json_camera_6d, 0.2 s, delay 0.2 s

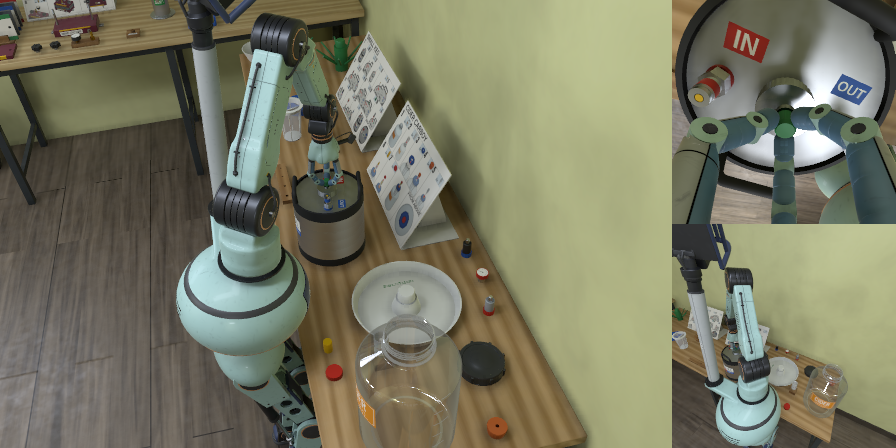R -28 -130 1925, 6 73 68, -7 68 -73, 12, tips 0 -13 146, 13 8 146, -12 7 146. Base. Camera 1460, -6 -74 -67
{"arm": {"position": [-0.028, -0.130, 1.925], "rotation": [0.995, 0.004, -0.095, -0.072, 0.685, -0.725], "gripper": 0.012, "thumb": [0.000, -0.013, 0.146], "index": [0.013, 0.008, 0.146], "middle": [-0.012, 0.007, 0.146]}, "base": [0.000, 0.000, 0.000]}

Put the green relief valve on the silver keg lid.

{"arm": {"position": [-0.028, -0.129, 1.926], "rotation": [0.995, 0.010, -0.102, -0.081, 0.684, -0.725], "gripper": 0.021, "thumb": [0.000, -0.018, 0.146], "index": [0.016, 0.009, 0.146], "middle": [-0.015, 0.009, 0.146]}, "base": [0.000, 0.000, 0.000]}
